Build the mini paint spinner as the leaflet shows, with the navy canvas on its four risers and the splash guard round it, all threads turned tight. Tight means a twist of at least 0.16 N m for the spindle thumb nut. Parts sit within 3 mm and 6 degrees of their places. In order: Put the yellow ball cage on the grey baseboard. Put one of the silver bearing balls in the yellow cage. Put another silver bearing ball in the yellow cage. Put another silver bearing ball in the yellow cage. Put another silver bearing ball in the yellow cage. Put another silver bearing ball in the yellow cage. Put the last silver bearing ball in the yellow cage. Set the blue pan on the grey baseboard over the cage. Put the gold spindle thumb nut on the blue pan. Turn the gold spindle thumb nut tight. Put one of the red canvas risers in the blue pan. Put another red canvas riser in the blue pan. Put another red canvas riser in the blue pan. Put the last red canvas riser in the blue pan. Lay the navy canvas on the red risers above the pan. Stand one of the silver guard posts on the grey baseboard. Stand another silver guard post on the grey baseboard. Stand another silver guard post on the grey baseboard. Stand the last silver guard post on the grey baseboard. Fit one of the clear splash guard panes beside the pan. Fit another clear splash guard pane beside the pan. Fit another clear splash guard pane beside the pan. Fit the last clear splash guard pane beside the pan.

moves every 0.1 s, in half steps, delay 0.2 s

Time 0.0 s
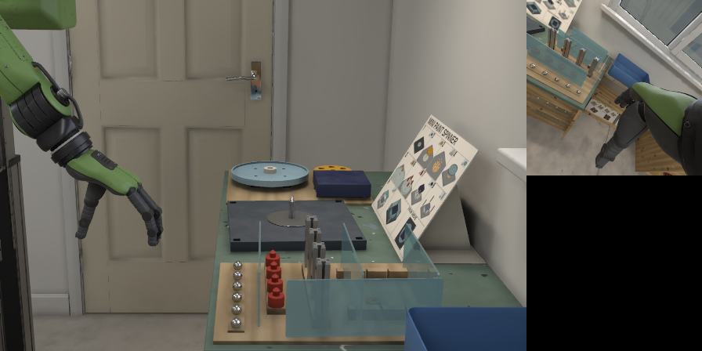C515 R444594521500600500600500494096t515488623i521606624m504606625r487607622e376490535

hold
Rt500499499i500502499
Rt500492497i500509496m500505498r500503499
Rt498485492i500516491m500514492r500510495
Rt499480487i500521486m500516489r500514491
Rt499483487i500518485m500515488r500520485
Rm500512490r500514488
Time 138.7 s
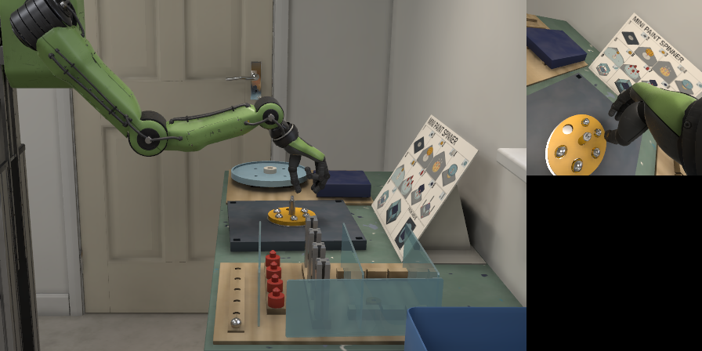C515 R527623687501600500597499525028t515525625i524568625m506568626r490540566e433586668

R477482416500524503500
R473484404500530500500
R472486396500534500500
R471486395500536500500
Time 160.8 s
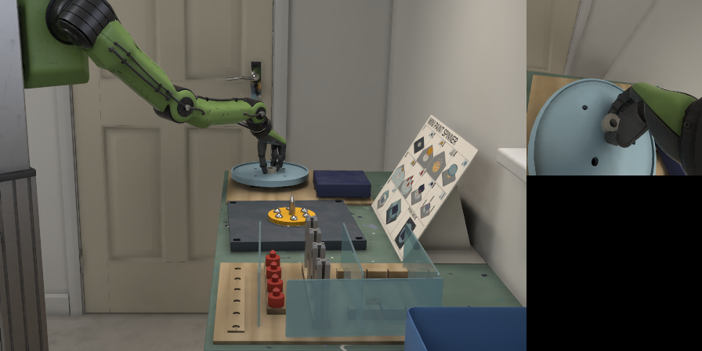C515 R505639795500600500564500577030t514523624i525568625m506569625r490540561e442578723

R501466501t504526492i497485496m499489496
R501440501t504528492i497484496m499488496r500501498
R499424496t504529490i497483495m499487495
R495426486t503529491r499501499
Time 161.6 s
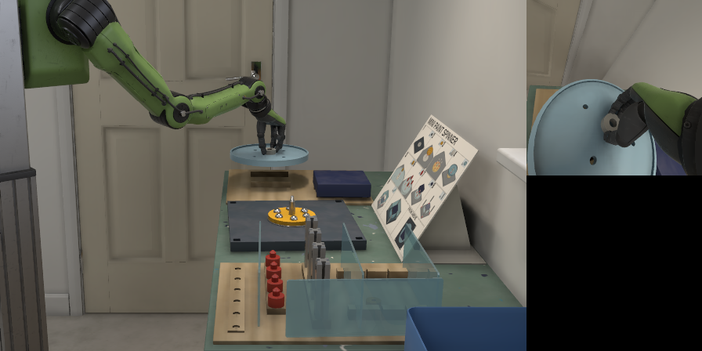C515 R504622792500600500565499576030t516523624i524568626m505568625r490542556e439582720

R492476473500504500500
R497488487
R499494496
hold
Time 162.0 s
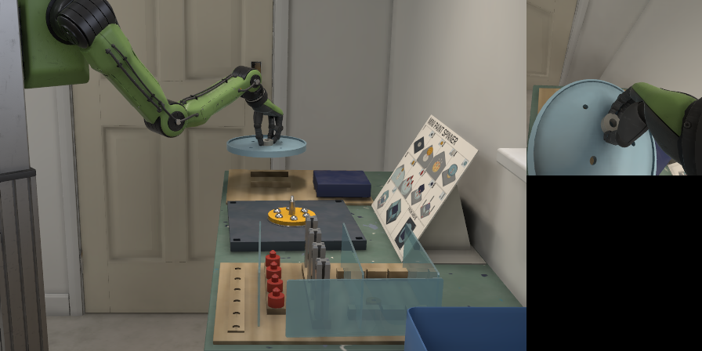C515 R502615785501600501567499575030t516523624i524568626m505568625r489542556e436586716

hold
hold
B500500505
R500498500 B500500513
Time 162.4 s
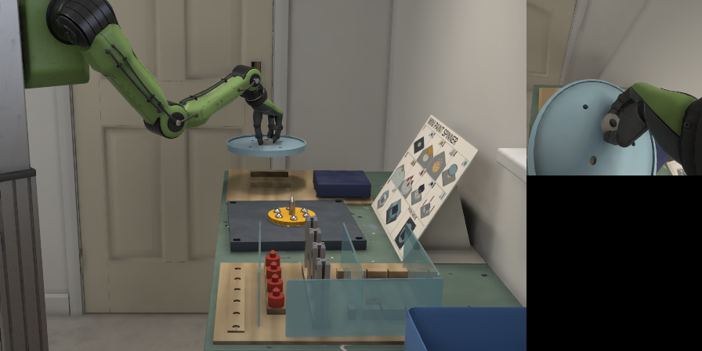C515 R502614784501600500567499574030t516523624i524568626m505568625r489542556e436586716

B500500522
B500500531
R497496503t501529491r500501499 B500500540
B500500548
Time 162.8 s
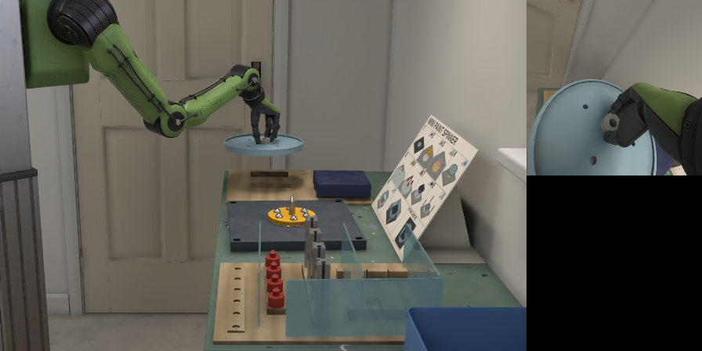C515 R499615789501600501564499577030t516523624i524568626m505568625r489542556e436586719

B500500555
B500500561
R499498501 B500500567
B500500572
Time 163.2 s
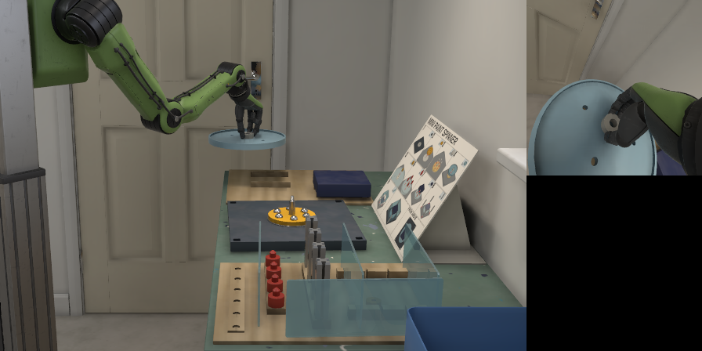C515 R485614808500600501553499585030t514523624i524568626m505568625r489543555e432586729

B500500576
B500500579
R499496499500500500500 B500500581
B500500582
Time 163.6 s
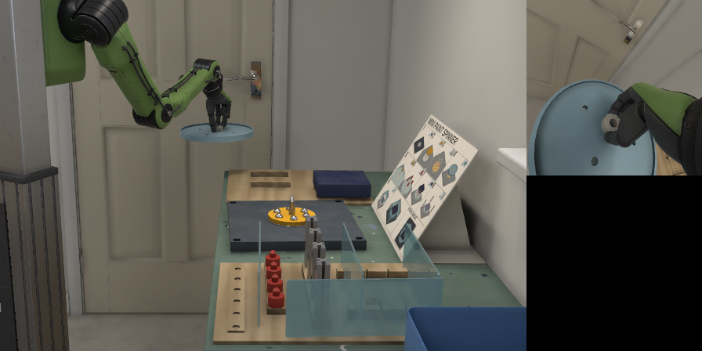C515 R462615829500600501537499593030t514523624i524568626m505568625r489543555e423586744

B500500582
B500500581
B500500579
B500500577
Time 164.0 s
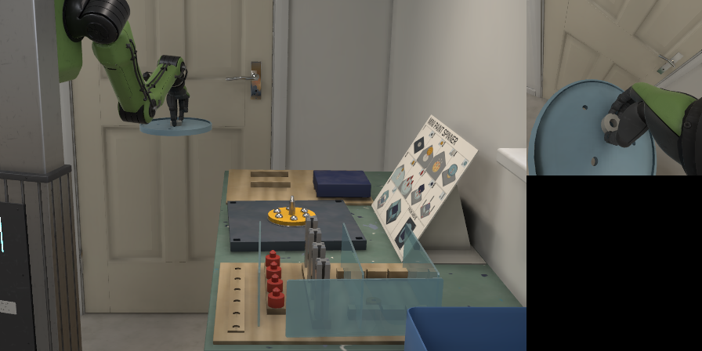C515 R426615851500600501513499599030t514523624i524568626m505568625r489543555e409586759

B500500572
B500500567
B500500560
B500500554
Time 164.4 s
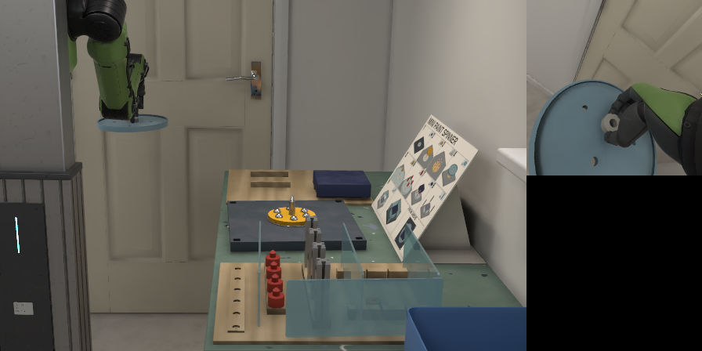C515 R384615863500600501487499599030t514523624i524568626m505568625r489543555e393586769

B500500547
R501496499 B500500540
B500500531
B500500522
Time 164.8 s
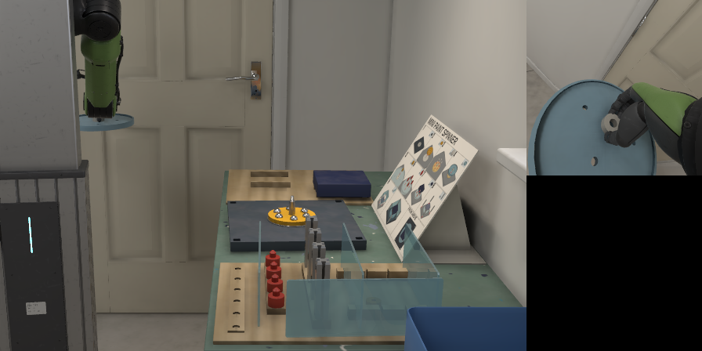C515 R356615865500600500470499596030t514523624i524568626m505568625r489543555e380586774

B500500513
R501496499 B499500504
B494500500
R501496499 B485500499
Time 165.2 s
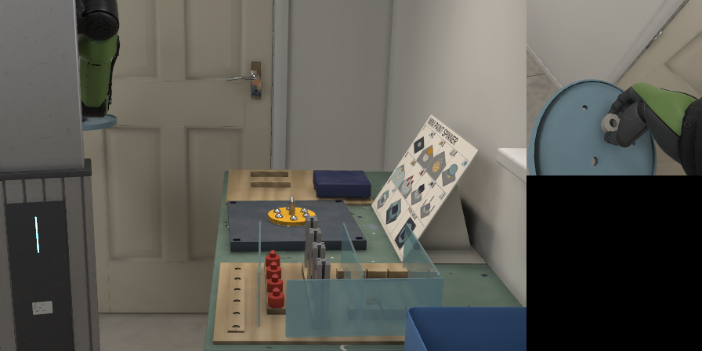C515 R344615864500600501464499593030t514523624i524568626m505568625r489543555e375586775

R502494496500500500500 B475500500
R502492493t504529491i497482494m501488496 B466500500
B458500500
B451500500
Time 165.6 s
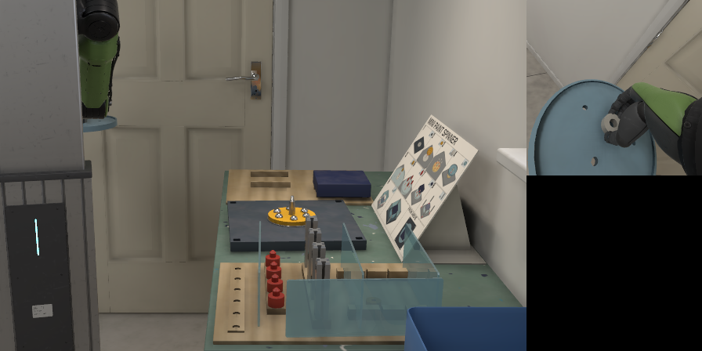C515 R344615861500600500464500593030t514523624i524568626m505568625r489543555e376586770

B445500500
B439500500
B434500500
B432500500
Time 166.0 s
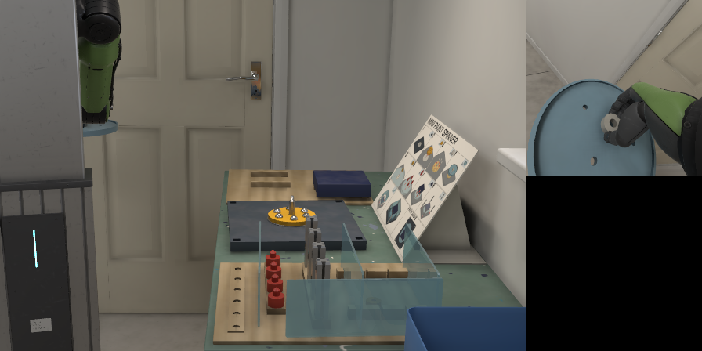C515 R350615839500600500464500593030t515523624i524568626m506568625r489543555e381586750

B431500500
B431500500
B432500500
B434500500
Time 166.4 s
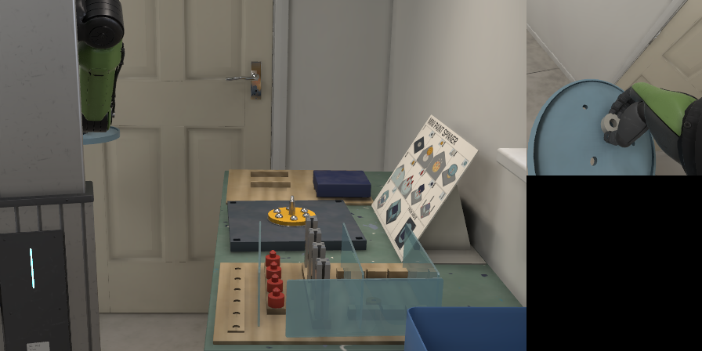C515 R357614810500600500464500593030t515523624i524568626m506568625r489543555e388586721

B438500500
B443500500
B449500500
B456500501
